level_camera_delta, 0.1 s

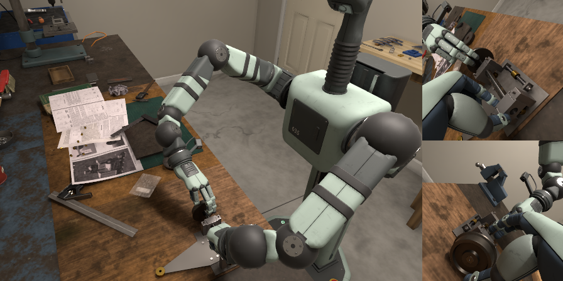R -22 584 500, 15 95 -28, 55 -31 -77, 67, tips 12 -1 104, 20 79 105, 5 79 105, -8 34 55. L 33 598 366, 0 100 0, 44 0 -90, 6, tips 13 -25 104, 13 -49 105, 5 -38 53, -9 -37 46. Base. Camera 1544, 0 60 80, 100 0 0

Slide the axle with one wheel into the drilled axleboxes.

R501500498498504497499t500500500i500500500m500500500r500500500 L500500500500500500494t504472487i505525488m500500500r500500500 B500500500
